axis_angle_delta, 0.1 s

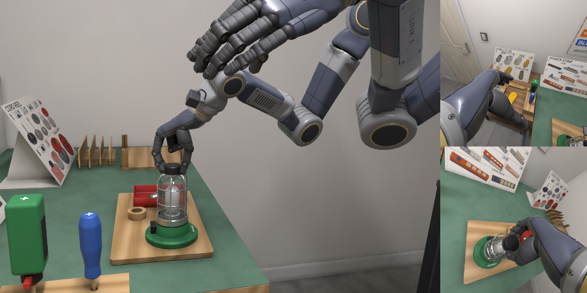R 531 -220 184, -1 0 -100, 82 -57 0, 31, tips 13 23 124, 24 69 125, 7 69 125, -10 42 56, -22 41 51. L 499 106 423, 42 -47 -78, -80 -60 -7, 96, tips 15 12 123, 21 -106 124, 4 -106 125, -13 -107 122, -28 -104 102. Base. Camera 623 548 423, -25 -94 -23, -97 24 5

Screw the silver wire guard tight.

right position: 0.1 0.2 -0.2; rotation: 0.00 0.00 -1.00 19.5; gripper: 1.6; thumb: 0.4 2.1 -0.6; index: -0.2 -1.0 -0.3; middle: 0.0 -1.0 -0.3; ring: 0.0 0.1 0.0; little: 0.1 0.0 0.0
left position: 0.1 0.0 0.0; rotation: -0.62 0.68 -0.38 0.1
base: 0.0 0.0 0.0
